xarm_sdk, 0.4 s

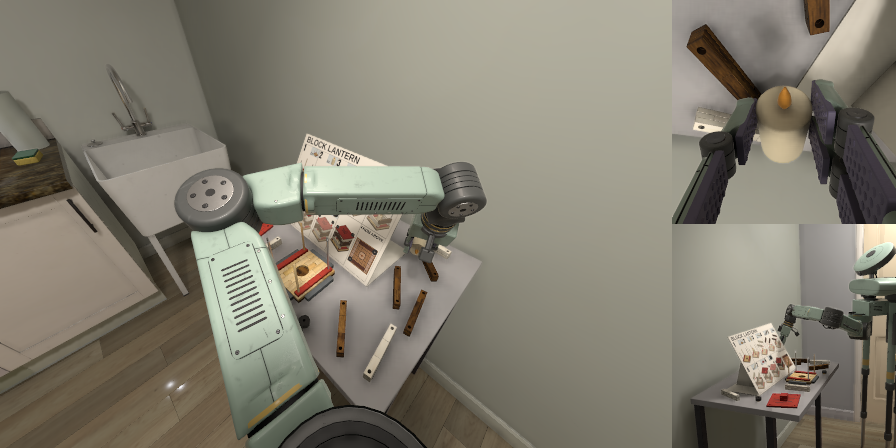R 692 -127 918, 41 0 -91, 22 97 10, 36. Base. Head 9 39. Camera 240 14 1339, 76 12 -63, 16 -99 0
arm.set_servo_cartesian([691.7, -126.8, 917.9, 173.5, 23.6, 164.5])
arm.set_gripper_position(252)
base.move(0.0, 0.0, 0.0)
head.move(9.0, 39.4)

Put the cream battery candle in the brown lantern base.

arm.set_servo_cartesian([625.5, -131.5, 932.6, 164.3, -1.9, 153.8])
arm.set_gripper_position(212)
